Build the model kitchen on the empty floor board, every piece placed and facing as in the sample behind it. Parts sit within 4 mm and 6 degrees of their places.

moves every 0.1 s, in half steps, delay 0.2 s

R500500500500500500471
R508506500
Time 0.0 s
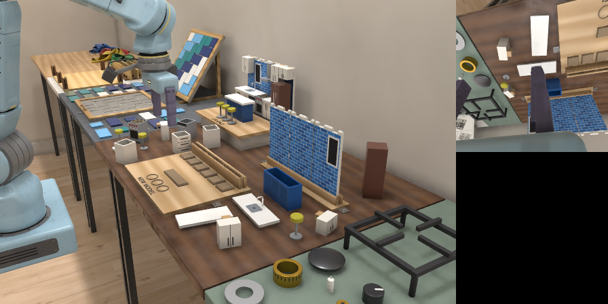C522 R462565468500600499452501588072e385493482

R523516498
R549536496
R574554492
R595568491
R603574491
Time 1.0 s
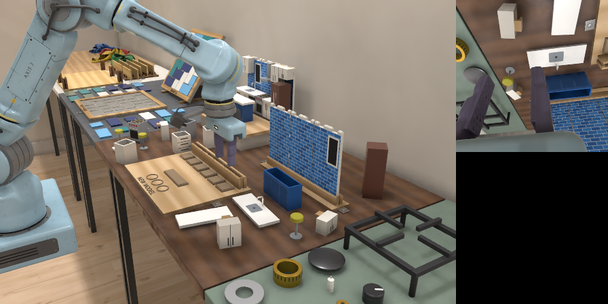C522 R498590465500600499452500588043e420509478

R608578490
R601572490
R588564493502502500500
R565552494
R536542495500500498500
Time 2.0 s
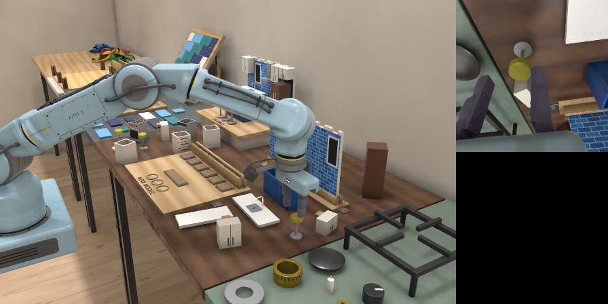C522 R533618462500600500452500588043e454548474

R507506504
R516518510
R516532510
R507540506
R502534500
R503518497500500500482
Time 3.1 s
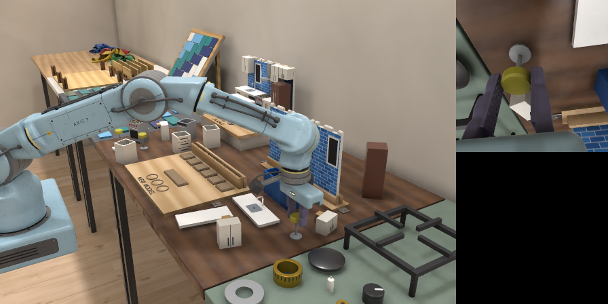C522 R536626463500600500452500588029e458555474

R500500500500500500494
R500488500
R498472501
R483464512
R458464529
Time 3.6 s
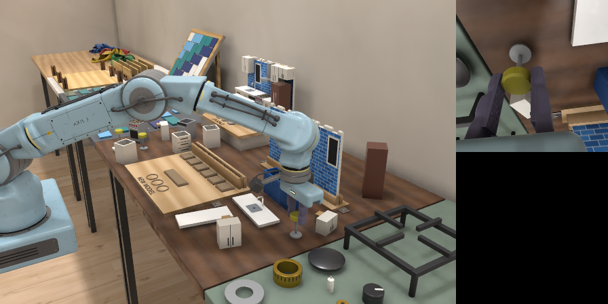C522 R536625463500600500452500588029e457555474

R437466544
R423468553
R413470559
R403468564
R398468569
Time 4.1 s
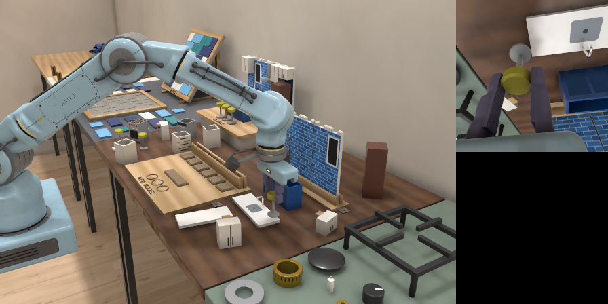C522 R519615475501600500452500588029e444531481

R393468574
R393476572
R396492571500500502500
R396506571
R395518575
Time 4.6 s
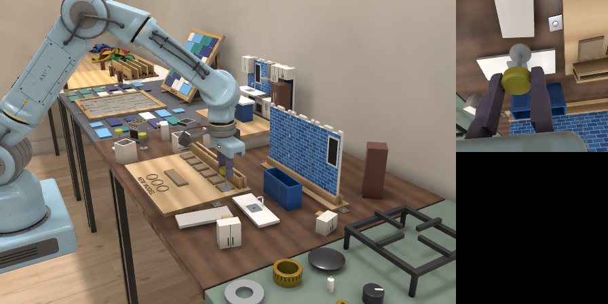C522 R490608494501600500452500588029e423511490

R393524574
R396526571
R398526569
R408524561
R428522548
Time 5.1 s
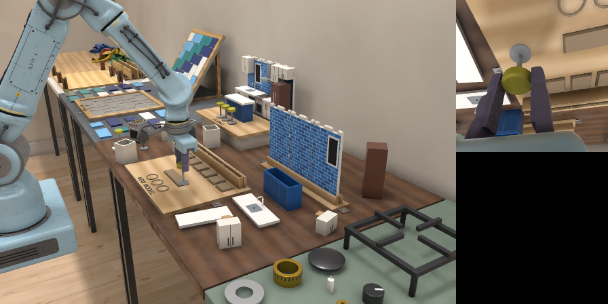C522 R462615514500600500452500588029e409503499

R455524530
R480524515
R495516505
hold
R500500500498500500500
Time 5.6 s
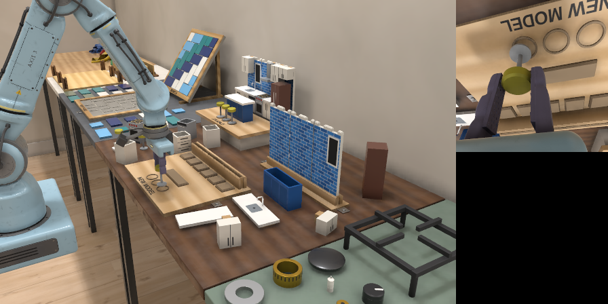C522 R451620521500600500452500588029e407503503

hold
hold
R501506502
R500510506
R500512506
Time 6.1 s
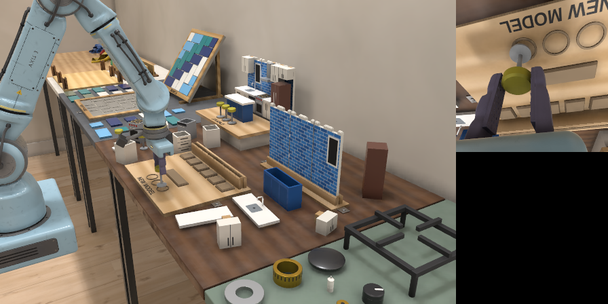C522 R451621521500600500452500588029e407503504

R500510502
R500508500
R500506500
hold
hold
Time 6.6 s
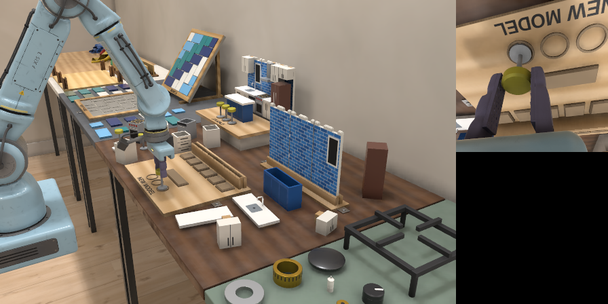C522 R451623522500600500452500588029e409504505

R500500500500500500510
hold
hold
hold
hold
R500498502
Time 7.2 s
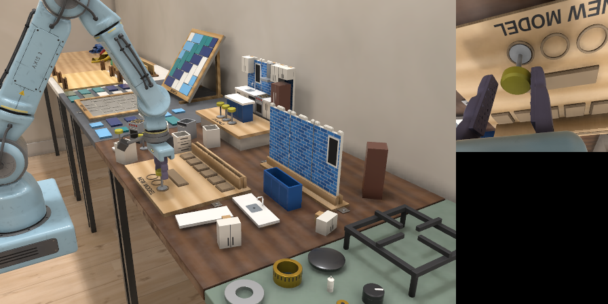C522 R451624522500600500452500588039e409504505

R499494504
R497480503
R500466502
R507464498502496500500
R520470495502488500500
R549482486500474500500
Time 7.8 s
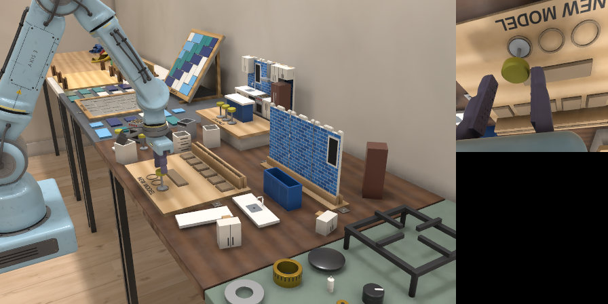C522 R451618523500600500452500588039e406503504

R580492477500456500516
R607500469500442500500
R622500465500434500500
R627498464502432500500
R627498462502430499500
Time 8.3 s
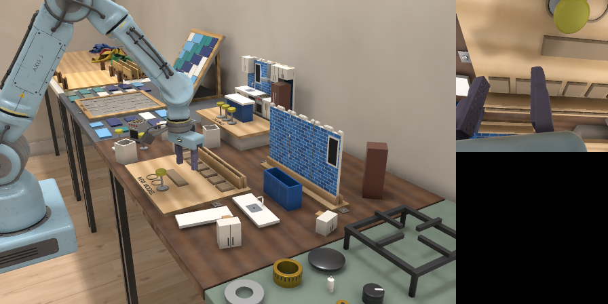C522 R470615517500600500423500564054e414505499

R627498462500430498500
R627498464500430498500
R627500464500432500500
R618500466500436500500
R607498469500440498500
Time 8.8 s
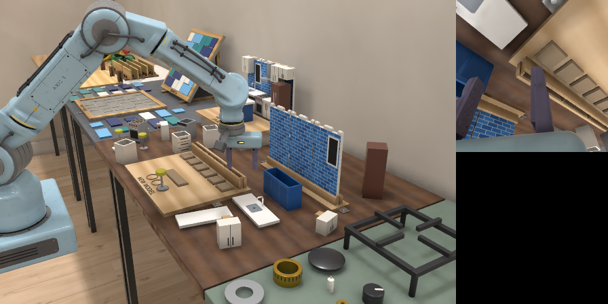C522 R508614506499600500400499497055e439525487

R598500473502446499500
R571506481500460498500
R541516492500476498500
R517512498
R505506497500498500500
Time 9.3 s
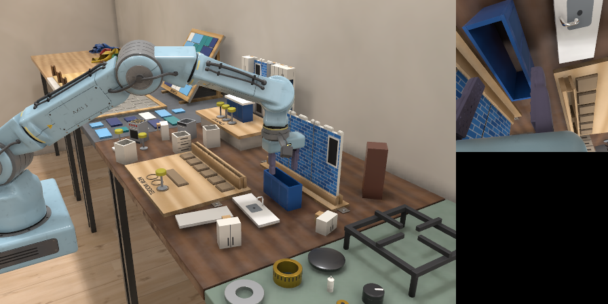C522 R530615499500600500409500458055e452542484

R500502500
hold
hold
hold
R496504509
R494510517
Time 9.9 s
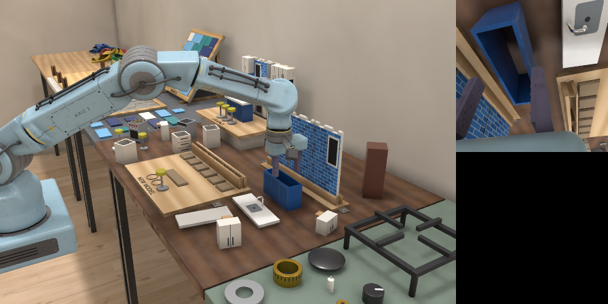C522 R531616499500600500410500456055e453545484

R494524515
R496538509
R497540503
R500530502
R502514500
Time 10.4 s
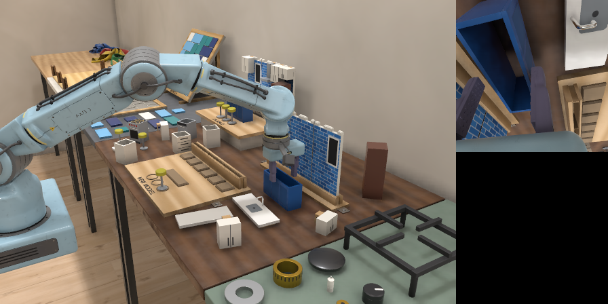C522 R529623502500600500410500456055e454547485

R504506501500500498483
R504500501
hold
hold
R500500500500500500493
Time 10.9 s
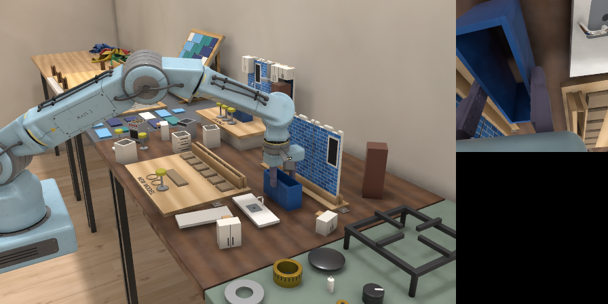C522 R530625502501600500410501456042e455548485

hold
R500498500
R500484500
R498464501
R488438505
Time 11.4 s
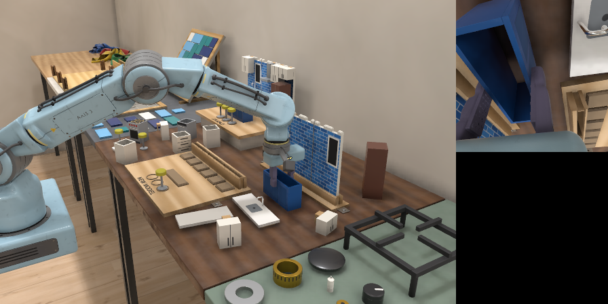C522 R530625502500600500410500456041e455548485

R472422512
R440438524
R413466536500498502500
R392488543
R383500549
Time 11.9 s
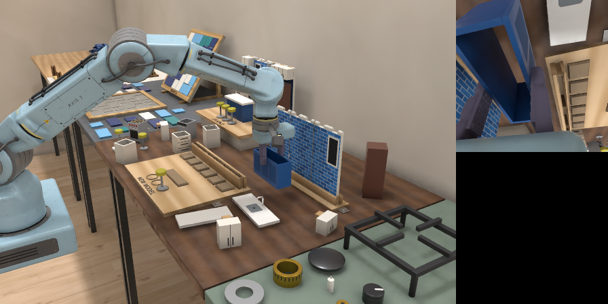C522 R521610506501600500410501456041e448535486

R378504550500498500500
R381504548
R383504549500498502500
R380504550500498502500
R383504549500498500500
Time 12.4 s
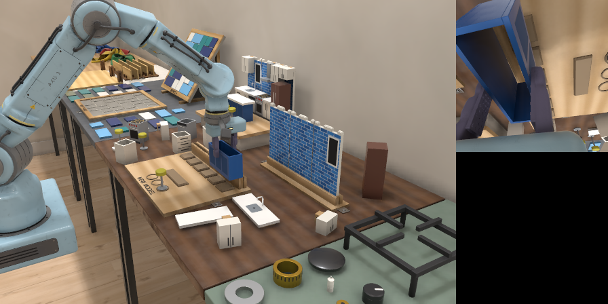C522 R486610521500600500411500454041e426513490

R383506547500498500500
R401514539500498502500
R424524530500498502500
R454532519
R479532509
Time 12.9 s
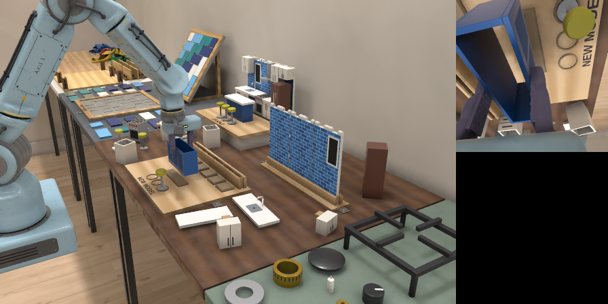C522 R460613531500600500412500452041e414505495

R496522501
hold
hold
hold
R502506500500500498500
R504512501
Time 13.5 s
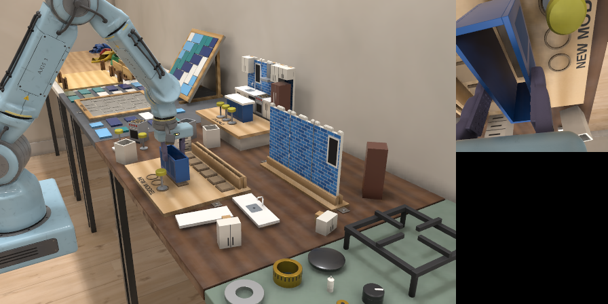C522 R455618533500600500412500452041e415506498

R504514501500498498500
R502514500
R500512500
R500510498
hold
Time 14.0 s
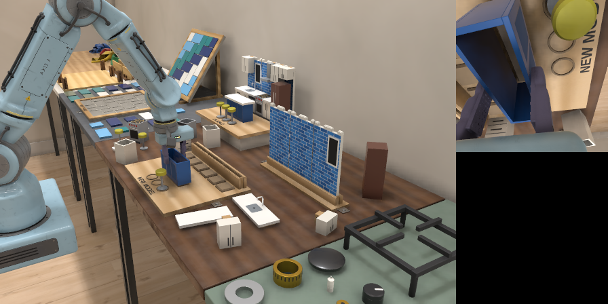C522 R456621533501600500413501451041e417507499

hold
hold
R502500500500500500510
hold
hold
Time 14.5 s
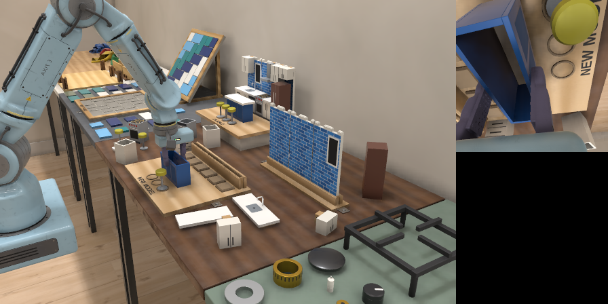C522 R456622533501600500413501452041e418508499

hold
R498500500
R496498499
R494488499
R496474499
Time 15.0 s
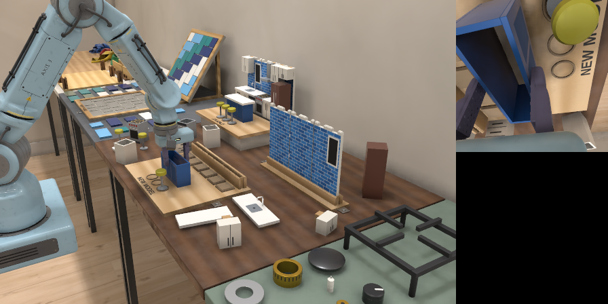C522 R456622533501600500413501452051e418508499

R500462500
R505456505502496500500
R511466523502486500500
R525486550500474500500
R536500579500458500512
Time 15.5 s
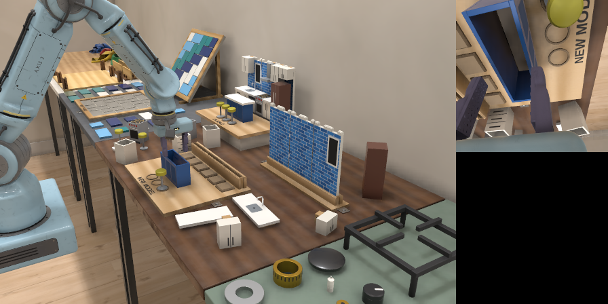C522 R456613535501600501415501448051e413504497

R549502601500444500500
R554502613500438500500
R557502617500434500500
R555502617500434500500
R555502617500436500500
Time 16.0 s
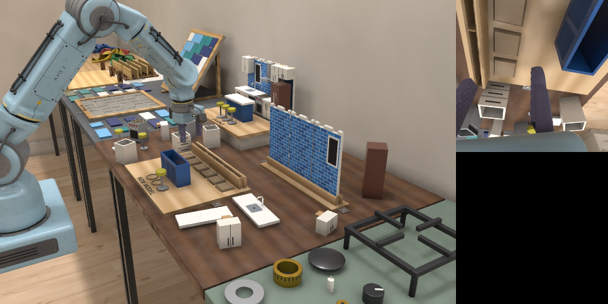C522 R469613562500600500452500412063e427517508

R554504613500438500500
R552502606500440500500
R546502596502446499500
R540502586502452499500
R539502576500458498500
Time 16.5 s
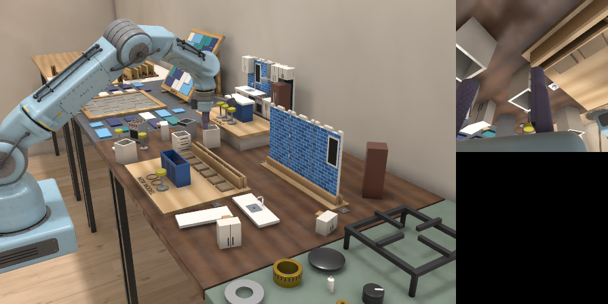C522 R483613591500600500506500400063e439539527

R529506555500470498500
R516514533500482500500
R509514515500490500500
R502508507
hold
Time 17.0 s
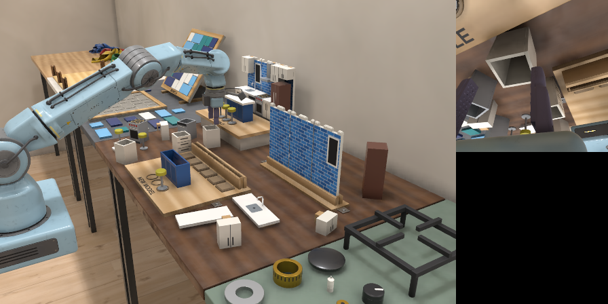C522 R489616604500600499530500405063e440553540

R500500500
hold
R497502495
R488504489502500500500
R485516486
R490534491
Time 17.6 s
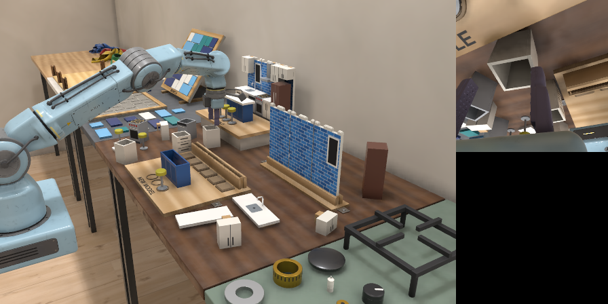C522 R489616604500600500531500405063e440554540

R495542497
R499536498
R498522500
R499510504500500500482
R499500506
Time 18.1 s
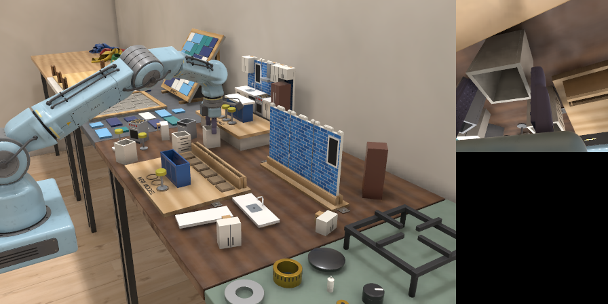C522 R487624602500600500531501405063e441553537

R500498502
hold
R500500498500500500493
R500488500
R500468500
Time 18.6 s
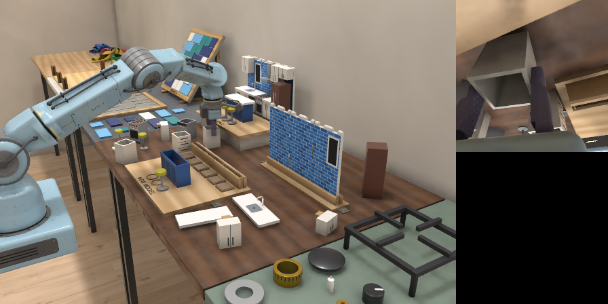C522 R487625602500600501531501405049e441554538

R500436500
R500404500
R500400498500510500500
R498422493500528500500
R495458486498550500500
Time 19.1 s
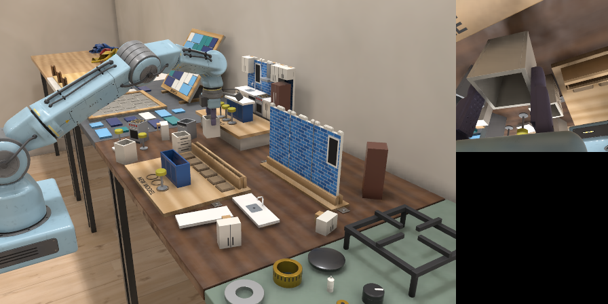C522 R487612602500600501531501405049e439549537

R495484480498570500500
R495500478500582500500
R494504476500588500500
R492504475500586500500e494474482
R493504478498588500500e494478484
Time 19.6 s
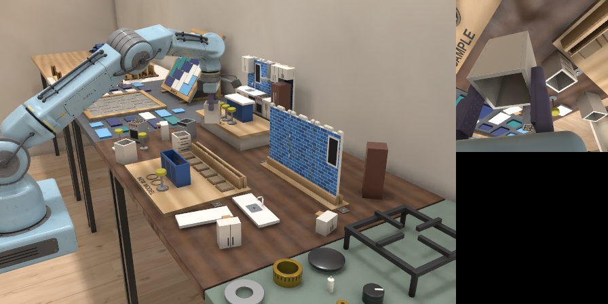C522 R486601598500600500480501402049e435540535

R494504476500590502500
R494504476500588500500
R494504474498588500500
R493502478498588500500
R493502478500588500500
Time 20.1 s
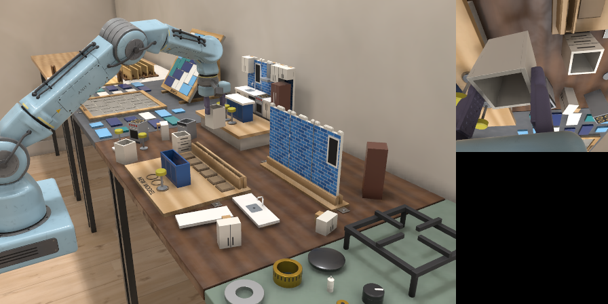C522 R484603591501600500410501456049e432532530

R494504476500590500500
R494504476500588500500
R493504478498588501500
R492502475498590501500
R493504478500586500500
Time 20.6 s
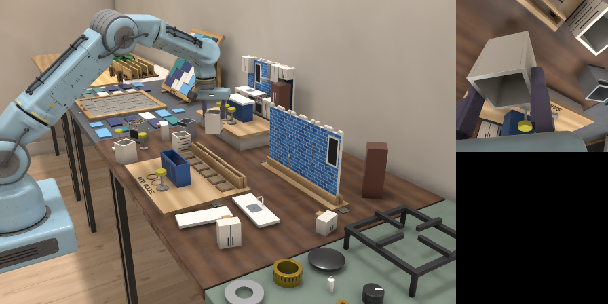C522 R482604585501600500404501528049e428528530

R494504476500586500500
R494502476498586500500
R493504478498588500500
R493504478500590500500
R494504476500590500500
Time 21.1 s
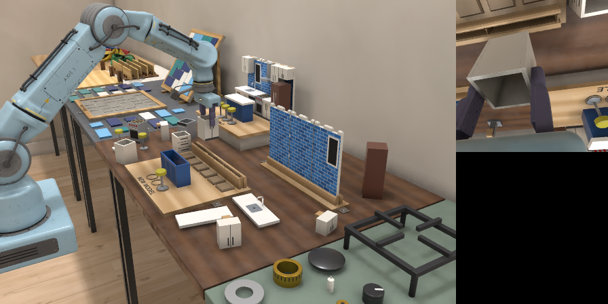C522 R480605579500600500456500590049e422523530

R494502476500588502500
R494502476500586502500
R494504476500588500500
R493504478498586500500
R493504478498582501500
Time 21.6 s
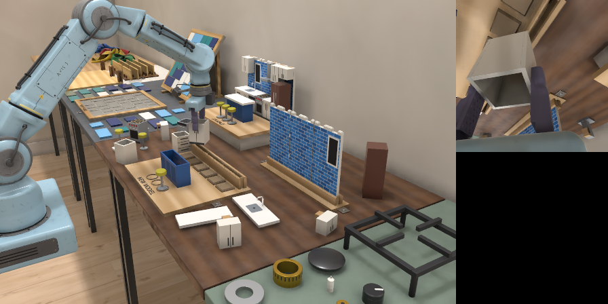C522 R478606572500600500537500593049e417520532

R494520482500564500500
R497542487500542500500
R500554494500522500500
R500552498500508500500
R498534500
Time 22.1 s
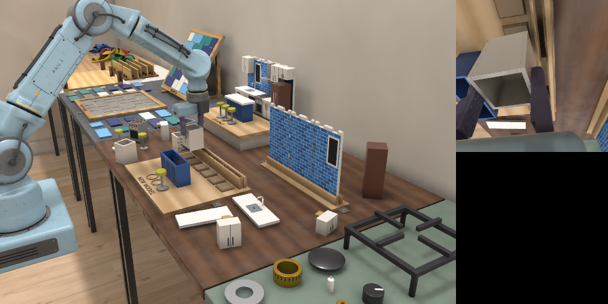C522 R477611567500600500586500551049e413520536

R500514500
hold
hold
R500502500
R502506500498502500500
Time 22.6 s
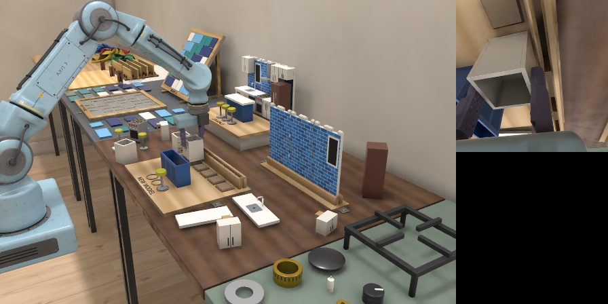C522 R477618567500600500588500548049e415523538

R504512501
R502514500
R500514500
R500512500
R500510500
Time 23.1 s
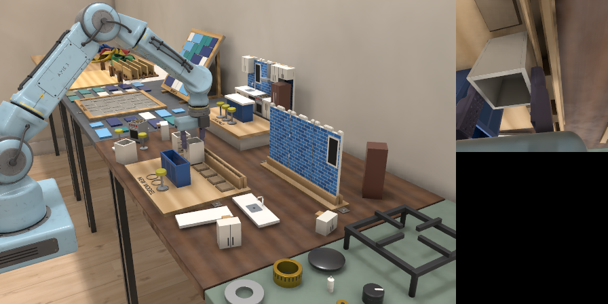C522 R477621567500600499588500548049e416524539

hold
hold
R500502500
hold
R500502500500500500510
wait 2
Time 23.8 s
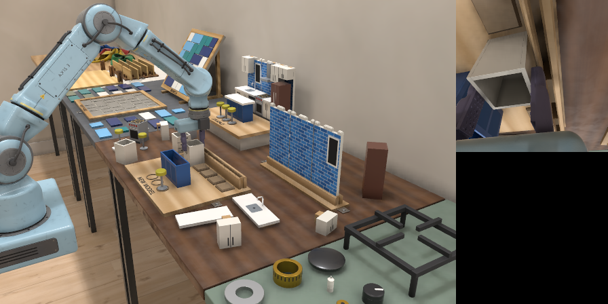C522 R477622567500600499588500548049e416525539

hold
hold
R504498501
R505494503
R503480503
R500464502
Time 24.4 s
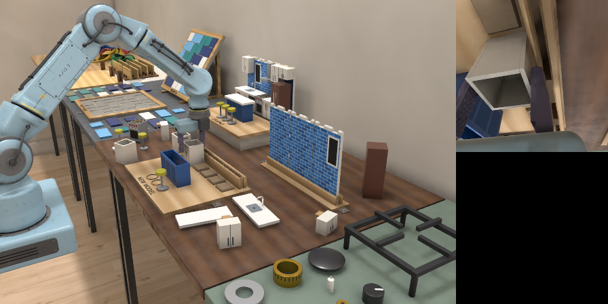C522 R478622567500600499588500548059e417525539

R498458501500496500500
R492462508500490500500
R474472529500472500500
R453482548500452500504
R436488566500432500500
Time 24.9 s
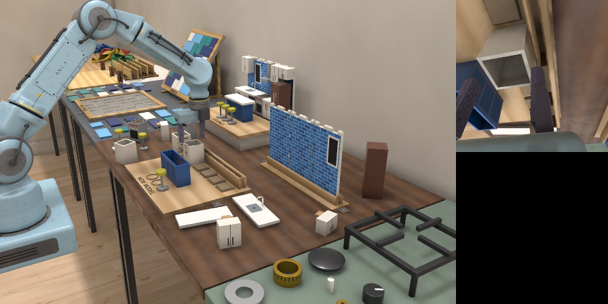C522 R477614568500600499586500551059e414522537

R427488577500422500500
R422500581500416500500
R424516582502416500500
R424542580501416502500
R424562580500418502500
